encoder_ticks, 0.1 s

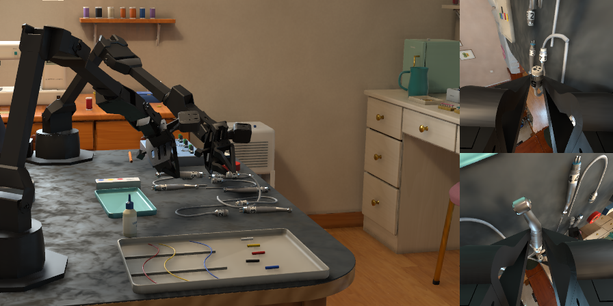R joints 56 19 102 -21 23 77, 385 -45 837, 46 42 -78, -4 89 45, 14. L joints 40 41 78 84 22 -16, 522 -17 828, 37 -79 -49, -5 50 -86, 15. Camera 289 -1803 1258, 12 97 -21, 99 -12 1
2681,2266,3208,1808,2306,2919,14,2504,2519,2932,3004,2298,1865,15

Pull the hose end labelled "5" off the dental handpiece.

2683,2266,3208,1806,2306,2921,4,2503,2520,2931,3000,2298,1870,5
